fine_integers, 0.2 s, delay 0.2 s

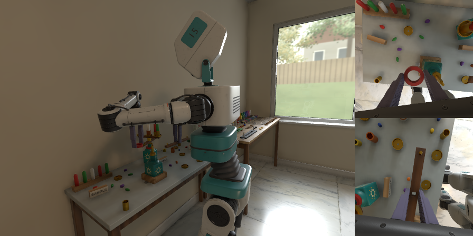R 354 -186 171, 0 0 -100, -98 21 0, 23. L 436 126 233, 0 1 -100, 6 -100 -1, 53. Base. Camera -227 881 528, 47 -87 -16, -88 -47 -4
35415,-18596,17126,-19704,24435,11,2336,43590,12559,23253,-31341,-864,12,5277,0,0,0

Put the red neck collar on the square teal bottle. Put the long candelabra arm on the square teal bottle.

35460,-18481,17186,-19710,24456,0,15,42723,5749,25838,-31420,-861,7,4278,0,1,-1
